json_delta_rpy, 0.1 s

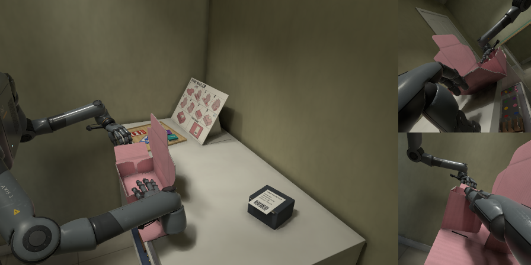R 484 -160 7, -24 54 -81, 13 84 53, 28, tips 57 103 74, 33 143 97, 6 152 101, -22 145 96. L 483 258 57, 22 -58 -79, -28 73 -62, 60, tips 17 -9 124, 27 -85 125, 6 -85 124, -16 -85 121. Base. Camera 327 -946 681, 39 82 -42, 91 -41 3

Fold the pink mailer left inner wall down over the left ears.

{"right": {"grip": 0.28}, "left": {"position": {"x": -0.3, "y": -0.1, "z": -1.0}, "rotation": {"roll": -0.2, "pitch": -0.1, "yaw": -0.1}}}
